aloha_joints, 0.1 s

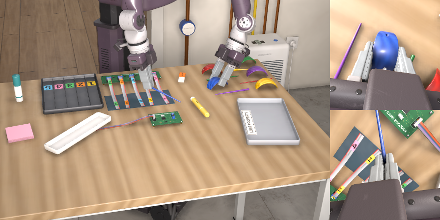R joints 62 22 57 83 38 20 -102, 268 -472 92, 20 8 -98, 8 -99 -6, 6. L joints -37 75 13 57 50 40 -122, 404 -210 25, -23 -44 -86, -88 47 -1, 39. Torso joints 792. Camera 1037 -1776 879, -41 76 -50, 88 48 1
[-0.646, 1.317, 0.231, 0.997, 0.872, 0.705, -2.130, 0.42, 1.076, 0.389, 0.986, 1.454, 0.668, 0.354, -1.789, 0.06, 0.792]

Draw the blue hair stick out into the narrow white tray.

[-0.646, 1.318, 0.230, 0.996, 0.872, 0.705, -2.129, 0.31, 1.093, 0.416, 0.935, 1.486, 0.648, 0.296, -1.627, 0.06, 0.792]
